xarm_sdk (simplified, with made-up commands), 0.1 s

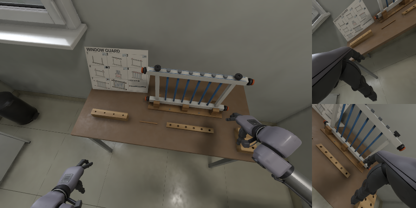R 401 -396 233, 0 -3 -100, 100 -3 0, 96, tips 15 -12 123, 26 105 125, 5 106 125, -11 40 66, -27 38 59. L 292 318 120, 0 -2 -100, -100 10 -1, 96, tips 15 12 123, 26 -104 125, 5 -106 125, -11 -40 66, -27 -38 59. Base. Head -6 60. Camera 226 -7 854, 50 -6 -87, -11 -99 0
right.set_servo_cartesian([401.1, -395.8, 233.2, 180.0, 1.7, 88.3])
right.set_gripper_position(850)
right.move_thumb(15.5, -11.8, 123.2)
right.move_index(25.8, 104.7, 124.7)
right.move_middle(5.0, 106.4, 125.2)
right.move_ring(-11.3, 40.4, 66.3)
right.move_little(-27.1, 37.8, 59.0)
left.set_servo_cartesian([291.8, 318.3, 120.2, -179.7, -1.0, -95.7])
left.set_gripper_position(850)
left.move_thumb(14.6, 12.3, 122.9)
left.move_index(25.8, -103.9, 125.0)
left.move_middle(5.0, -105.9, 125.5)
left.move_ring(-11.3, -40.2, 66.0)
left.move_little(-27.1, -37.9, 59.1)
base.move(0.0, 0.0, 0.0)
head.move(-6.4, 59.9)

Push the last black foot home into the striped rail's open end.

right.set_servo_cartesian([359.9, -381.9, 196.4, 179.9, 1.5, 90.2])
right.move_thumb(15.6, -11.9, 123.2)
right.move_index(26.3, 105.7, 124.6)
right.move_middle(5.0, 106.6, 125.2)
right.move_ring(-11.4, 40.4, 66.4)
right.move_little(-27.2, 37.9, 58.8)
left.set_servo_cartesian([291.6, 318.1, 120.1, -179.6, -0.9, -95.7])
left.move_thumb(14.8, 12.4, 123.0)
left.move_index(26.3, -105.3, 124.8)
left.move_middle(5.0, -105.3, 125.4)
left.move_ring(-11.4, -40.2, 66.1)
left.move_little(-27.2, -37.9, 59.2)
base.move(-0.2, 0.1, 0.0)
